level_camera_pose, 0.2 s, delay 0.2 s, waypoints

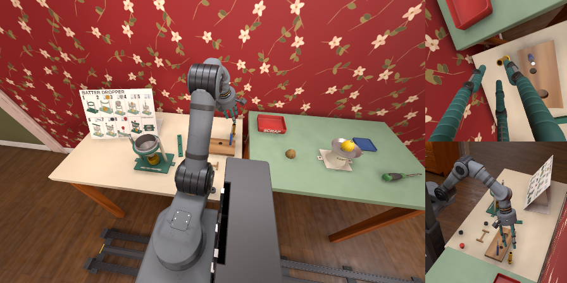R 113 584 715, 29 92 27, 29 18 -94, 50. Base. Camera 755, 0 74 67, 100 0 0
R528646429529592527529518406050 B500500500

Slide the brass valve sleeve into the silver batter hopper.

R534650429530592527524520405050 B501500500
